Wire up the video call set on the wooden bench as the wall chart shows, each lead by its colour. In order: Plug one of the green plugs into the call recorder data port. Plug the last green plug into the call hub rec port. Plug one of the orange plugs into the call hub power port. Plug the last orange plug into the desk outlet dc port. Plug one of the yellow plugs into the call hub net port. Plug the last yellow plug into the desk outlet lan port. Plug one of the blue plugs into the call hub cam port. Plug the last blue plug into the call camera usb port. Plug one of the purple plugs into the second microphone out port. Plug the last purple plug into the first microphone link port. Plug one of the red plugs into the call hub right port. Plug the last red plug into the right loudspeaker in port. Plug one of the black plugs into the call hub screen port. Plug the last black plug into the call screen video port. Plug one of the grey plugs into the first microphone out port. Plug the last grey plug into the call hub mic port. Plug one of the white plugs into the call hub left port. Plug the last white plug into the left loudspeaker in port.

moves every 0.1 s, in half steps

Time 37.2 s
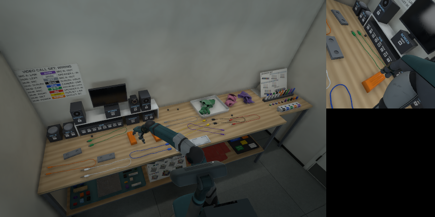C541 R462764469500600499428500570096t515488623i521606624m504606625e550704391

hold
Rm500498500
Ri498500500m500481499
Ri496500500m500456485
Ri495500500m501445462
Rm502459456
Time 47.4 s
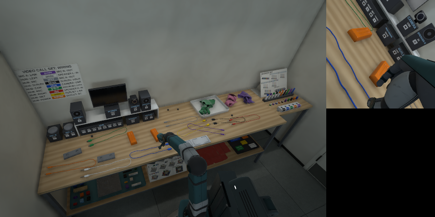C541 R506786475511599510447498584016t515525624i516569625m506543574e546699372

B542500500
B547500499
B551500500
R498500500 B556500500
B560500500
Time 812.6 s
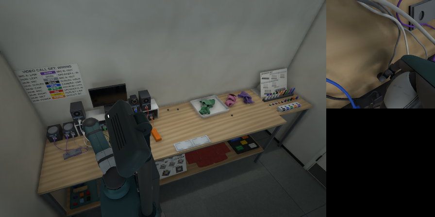C541 R355808516515554583425561474040t515508624i515584625m506543573e399694433

R504466489i500503500
R508450487
R512440484
R516430483i500499500
R519422481i500499500
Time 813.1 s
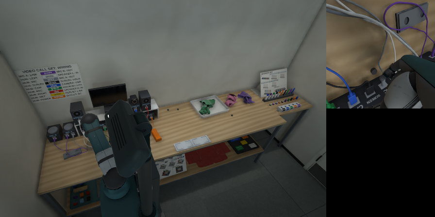C541 R358795512515554583425561474042t515508625i515586625m506543574e401681430

R525418476
R530416471500502500500
R533414465
R536412458
R539412454
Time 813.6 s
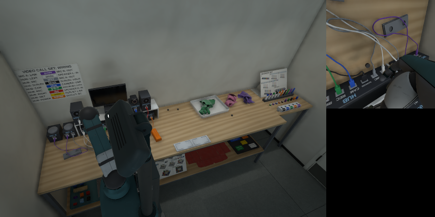C541 R364775505516554583425561475042t515508625i515585625m506543574e408659419

R539416454
R534430460498502500500
R528446469
R516468485
hold
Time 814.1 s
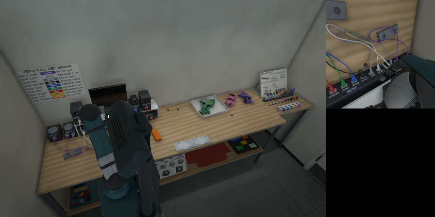C541 R372756494516554583424560475042t515508625i515585625m506543574e417645407

hold
hold
R502500500500500500500
hold
hold
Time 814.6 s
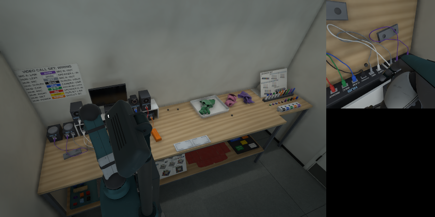C541 R373756494516554582424561475042t515508625i515585625m506543574e417645407

hold
hold
hold
hold
hold
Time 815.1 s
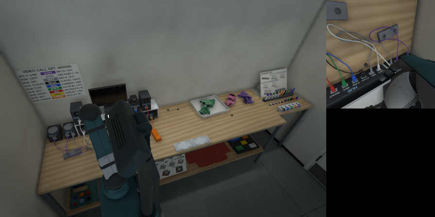C541 R373756494516554582424561475042t515508625i515585625m506543574e417645407

hold
hold
hold
hold
hold
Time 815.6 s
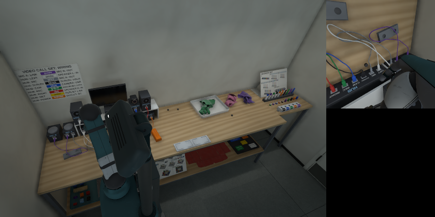C541 R373756494516554582424561475042t515508625i515585625m506543574e417645407

done
